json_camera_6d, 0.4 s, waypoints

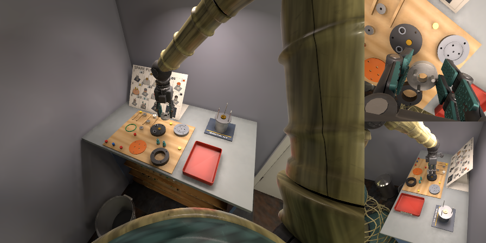R -89 -49 746, -1 73 68, 99 7 -7, 51. Base. Head -13 43. Camera 1520, 0 -73 -68
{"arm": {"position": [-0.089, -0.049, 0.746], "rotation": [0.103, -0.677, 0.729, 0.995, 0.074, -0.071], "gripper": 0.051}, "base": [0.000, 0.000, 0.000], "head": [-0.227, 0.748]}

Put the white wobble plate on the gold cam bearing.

{"arm": {"position": [0.067, -0.096, 0.734], "rotation": [0.225, -0.660, 0.717, 0.974, 0.156, -0.163], "gripper": 0.042}, "base": [0.000, 0.000, 0.000], "head": [-0.226, 0.748]}
